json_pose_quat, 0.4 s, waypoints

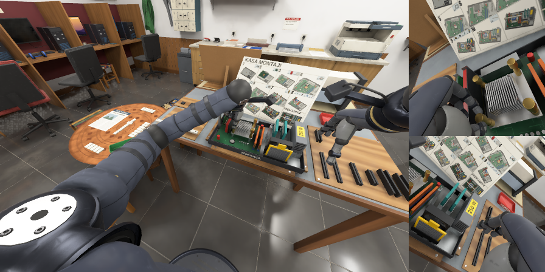R 499 -151 996, 0 0 -100, 100 0 0, 96, tips 15 -12 123, 21 106 124, 4 106 125, -13 107 122, -28 104 102. L 615 126 891, 0 0 -100, -96 -27 0, 2, tips 13 -35 124, 17 -59 124, 7 -44 73, -9 -40 65, -21 -40 59. Base. Camera 125 36 1262, 66 32 -68, 44 -90 0
{"right": {"position": [0.499, -0.151, 0.996], "rotation": [0.000, -0.707, -0.707, 0.000], "gripper": 0.096, "thumb": [0.015, -0.012, 0.123], "index": [0.021, 0.106, 0.124], "middle": [0.004, 0.106, 0.125], "ring": [-0.013, 0.107, 0.122], "little": [-0.028, 0.104, 0.102]}, "left": {"position": [0.615, 0.126, 0.891], "rotation": [0.001, 0.798, -0.602, 0.000], "gripper": 0.002, "thumb": [0.013, -0.035, 0.124], "index": [0.017, -0.059, 0.124], "middle": [0.007, -0.044, 0.073], "ring": [-0.009, -0.040, 0.065], "little": [-0.021, -0.040, 0.059]}, "base": [0.000, 0.000, 0.000]}

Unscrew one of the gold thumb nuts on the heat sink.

{"left": {"position": [0.614, 0.126, 0.890], "gripper": 0.008, "thumb": [0.016, -0.031, 0.123], "index": [0.015, -0.065, 0.124], "middle": [0.007, -0.044, 0.072], "ring": [-0.009, -0.040, 0.064], "little": [-0.021, -0.040, 0.058]}}
